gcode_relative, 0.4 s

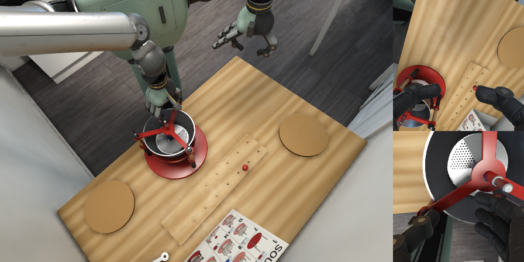R 340 -26 212, 0 0 -100, 37 -93 0, 46, tips 0 -34 146, 23 29 146, 0 29 146, -23 29 147. L 345 260 353, 0 0 -100, 71 70 0, 40, tips 0 29 129, 23 -102 129, 0 -28 130, -23 -102 129. Base. Camera 766 -39 873, -42 10 -90, 37 93 -7

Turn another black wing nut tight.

T1 G91 G1 X-24.7 Y8.3 Z0.4 A0.0 B0.1 C4.4 S40.2
T1 M100 (thumb) 0.0 1.5 -0.5
T2 G91 G1 X-0.4 Y-0.3 Z0.2
